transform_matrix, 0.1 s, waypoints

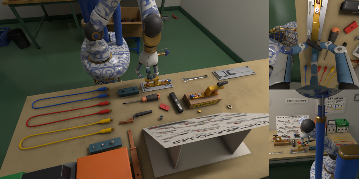R 361 237 109, 1 -1 -100, 91 -40 1, 38, tips 0 -27 147, 24 13 147, -23 14 146. Base. Camera 812 67 583, -61 14 -78, 22 98 1
matrix: 0.403 0.915 0.005 0.361 0.915 -0.403 -0.007 0.237 -0.004 0.007 -1.000 0.109; gripper: 0.038; thumb: 0.000 -0.027 0.147; index: 0.024 0.013 0.147; middle: -0.023 0.014 0.146
base: 0.000 0.000 0.000

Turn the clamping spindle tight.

matrix: 0.923 0.385 0.010 0.352 0.385 -0.923 -0.007 0.240 0.006 0.010 -1.000 0.109; gripper: 0.037; thumb: 0.000 -0.025 0.146; index: 0.023 0.013 0.146; middle: -0.024 0.014 0.146
base: 0.000 0.000 0.001
